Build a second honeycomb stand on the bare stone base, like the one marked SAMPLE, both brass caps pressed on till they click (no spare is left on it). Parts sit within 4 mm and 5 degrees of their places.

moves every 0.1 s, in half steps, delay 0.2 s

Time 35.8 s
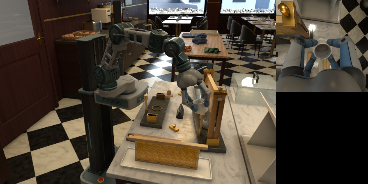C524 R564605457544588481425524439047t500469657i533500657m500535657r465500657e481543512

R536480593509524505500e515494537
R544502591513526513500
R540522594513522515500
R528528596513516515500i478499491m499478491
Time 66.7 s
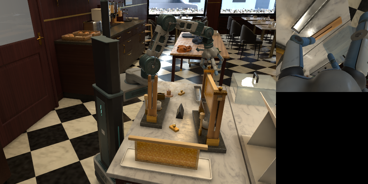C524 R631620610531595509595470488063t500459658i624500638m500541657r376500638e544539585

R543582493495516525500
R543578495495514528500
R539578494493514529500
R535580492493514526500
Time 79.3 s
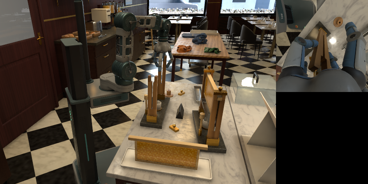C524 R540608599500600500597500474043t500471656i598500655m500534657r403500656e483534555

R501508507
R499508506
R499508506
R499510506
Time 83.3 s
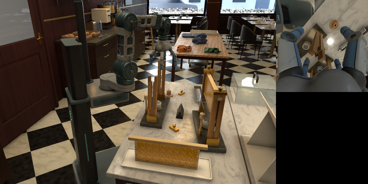C524 R543605604504600504598497479144t500418658i582500658m500581658r418500658e485534557

R562458550513478471500t500510500i489500500m500489500r511500500
R568480550511478470500t500509500i489500500m500490500r510500500
R575510549507478471500t500505500m500492500r508500500
R577534545502476475500i497500500m500497500r503500500
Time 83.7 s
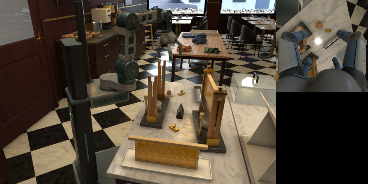C524 R556593614521597516598480494118t500431658i570500658m500569658r431500658e486533558

R576556541496476483500t500506500i491500500m500491500r509500500
R575568534491476486500t500516499i477500498m500477498r523500498
R575578521488474489500t500503500i494500500m500495500r506500500
R573582507487474490500t500495500i507500500m500508500r493500500
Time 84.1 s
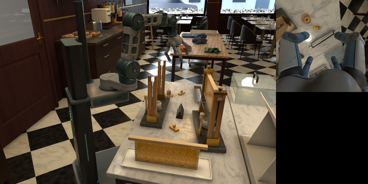C524 R572601624531593521593466511102t500438658i561500658m500560658r439500658e494534565

R573578491485474492500t500491500i513500500
R577574480485476494500e563534526
R575574471485478497500
R571578467487480500500
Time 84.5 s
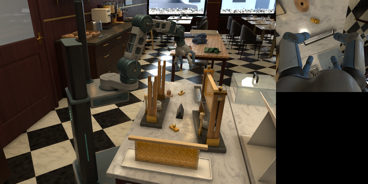C524 R588617625533593517587463532105t500437658i561500658m500561658r439500658e507538574

R567582470488482505500
R563586476488484510500
R559584487485488520500
R551580502485492528500
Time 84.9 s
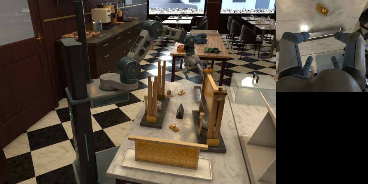C524 R603633618528595513582470548107t500436658i563500657m500563658r437500658e522547578

R543578514484494531500
R533578514486496530500
R519572510490496519500
R509562505494496508500
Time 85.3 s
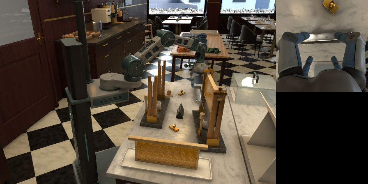C524 R612650619507600503583493556107t500436658i563500657m500563658r437500658e542562589

R503534500
R502512499
hold
R498500501500500500500
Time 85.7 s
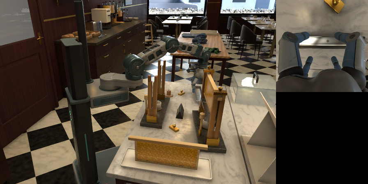C524 R614661620500600500582500557107t500436658i563500657m500563658r437500658e550573595

hold
hold
R498518501
R500538503e506524501
R500548503
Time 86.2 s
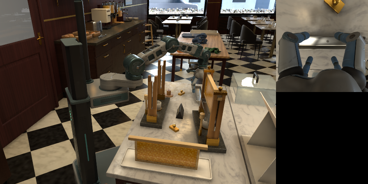C524 R614661620500600499582500557107t500436658i563500657m500563658r437500658e550573595

R500548500
R500540500
R500532500
R500518500
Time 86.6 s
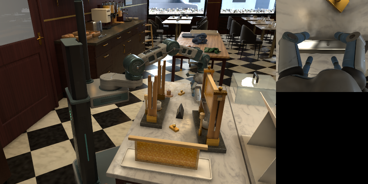C524 R614670620500600499582501557107t500436658i563500657m500563658r437500658e552578596

hold
hold
Rt500505500i495500500m500496500r504500500
hold
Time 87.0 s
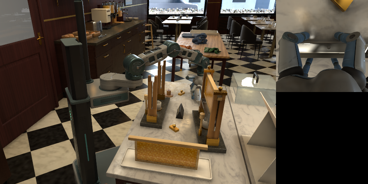C524 R614674620500600500582500557107t500436658i563500657m500563658r437500658e552580596

Rt500505500i495500500m500496500r504500500
Rt500505500i495500500m500496500r505500500
Rt500505500i495500500m500495500
Rt500505500i495500500r505500500
Rt500505500i495500500m500495500r505500500
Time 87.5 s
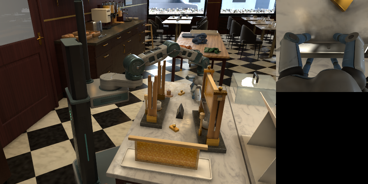C524 R614674620500600500582500557097t500442658i558500657m500559658r441500658e552580596

Rt500505500i495500500m500495500r505500500
Rt500505500i495500500m500495500r505500500
Rt500505500i495500500m500495500r505500500
Rt500505500i495500500m500495500r506500500
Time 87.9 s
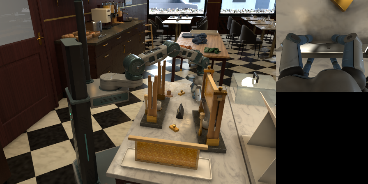C524 R614674620500600500582500557086t500449658i552500657m500554658r447500658e552580596

Rt500500499i495500500m500495500r506500500
Rt500499500i495500500m500494500r506500500
Ri499500500m500494500r501500500
Rm500494499r500500499
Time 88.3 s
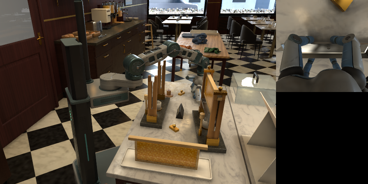C524 R614674620500600500582500557077t500453658i547500658m500550658r453500658e552580596

Rt500501500i498500499m500498499r503500499
Rt500507498i489500497m500489497r513500497
Rt500513497i480500495m500480495r522500495
Rt500516496i474500493m500475493r525500493
hold
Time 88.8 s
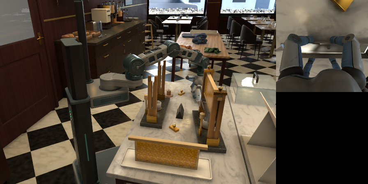C524 R614674620500600500582500558072t500454657i545500657m500545657r456500657e552580596

hold
R500482500
R500462500500504500500
R499444498502512499500
R495434497503522497500
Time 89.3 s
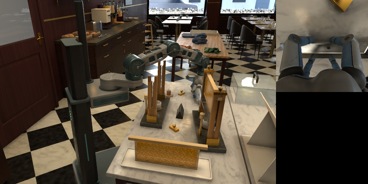C524 R614672620500600500582500557069t500455657i544500657m500544657r457500657e552580596

R493428495505530493500
R491424495505534491500
R489426493508536488500e462448470
R489428493511536488500
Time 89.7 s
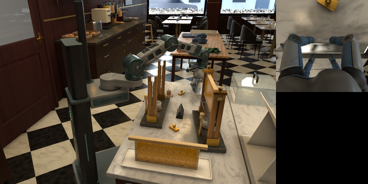C524 R613658620504600502591496542069t500455657i544500657m500544657r457500657e548571594

R491432492511534488500
R491434495512534490500
R489438496514534488500
R491438492515534490500
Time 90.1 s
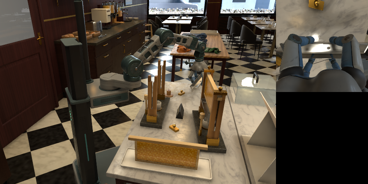C524 R611644618514599506598485516069t500455657i544500657m500544657r457500657e540560587

R491438492515534490500
R491440495516534492500
R489440493516534494500
R492440494516534497500
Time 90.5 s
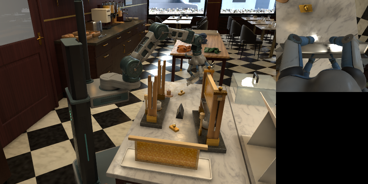C524 R609631617524596512597477489069t500455657i544500657m500544657r457500657e531551582

R492440494516536500500
R491440495517536502500
R489440493515536503500
R487442490512536505500
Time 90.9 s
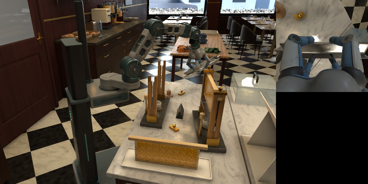C524 R608618616530594516590478461069t500455657i544500657m500544657r457500657e524545578

R484444490512536508500
R480446488512536508500
R476450484512536508500
R471452480512536508500e473490481
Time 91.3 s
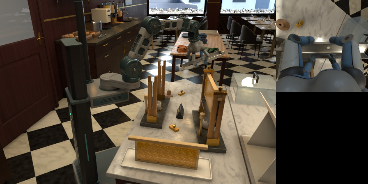C524 R605606614530594517576487437069t500455657i544500657m500544657r457500657e519542575

R466456479511536507500m501477493e471492478
R462462477509536508500m501477493e466490479
R458468475511536509500m501477493e462486480
R455474475512536508500m501477493e458484478
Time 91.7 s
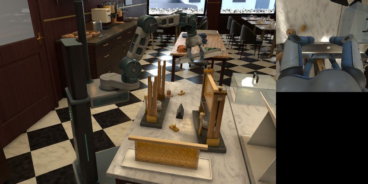C524 R598596610530594517557497418069t500455657i544500657m500544657r457500657e513539571

R454480470511536507500m501477493e454486473
R450484469509536508500m501477493
R449490470509536508500m502477493
R449494470509536508500m502477493
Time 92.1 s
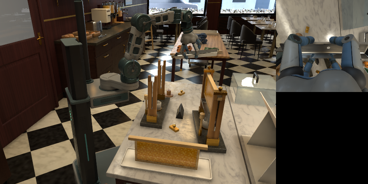C524 R589591604529594517533506406069t500455657i544500657m500544657r457500657e504536567

R449496470509536508500m502477493
R449498467509536508500i476500492m502477493r523500492
R449500467509536511500m502477493
R449498470506538513500m502477493
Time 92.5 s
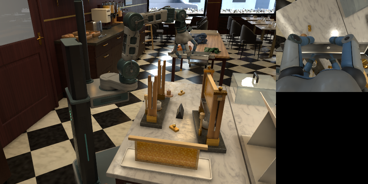C524 R578590598529595516506515401069t500455657i544500657m500544657r457500657e494534561

R449498470504536515500m502477493
R449498470502536514500m502477493
R449498467500536516500m502477493
R449498470501534517500m502477493
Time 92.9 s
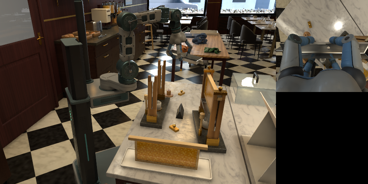C524 R567590591524596513477518404069t500455657i544500657m500544657r457500657e485533557

R449500470500534518500m502477493
R448500466498536517500t500513497m502477493
R446498467496536517500m502477493
R446498467496536517500m502477493
